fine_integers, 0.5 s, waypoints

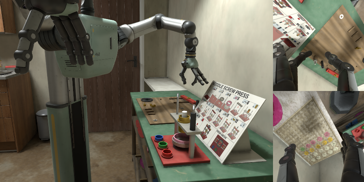R 376 -545 440, 0 0 -100, 0 100 0, 126, tips 0 -75 145, 23 74 147, 0 74 147, -23 74 147. L 482 373 248, -1 0 -100, -94 35 1, 35, tips 0 27 145, 23 -98 133, 0 -26 147, -23 -101 131. Base. Camera 677 -848 469, -39 89 -22, 92 40 -1
37555,-54522,44010,2,-31393,-27,12610,0,-7531,14509,2303,7365,14673,0,7365,14673,-2303,7365,14673,48199,37283,24783,17930,-25697,-45,3546,0,2747,14499,2303,-9779,13336,0,-2569,14657,-2303,-10089,13077,0,0,0

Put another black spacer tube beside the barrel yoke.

37571,-54522,44004,1,-31388,-27,12610,0,-7528,14510,2303,7360,14675,0,7360,14675,-2303,7360,14675,49010,53823,15883,20053,-24106,-83,3532,0,2704,14541,2303,-10188,12928,0,-2543,14663,-2303,-10293,12880,0,-1,-1
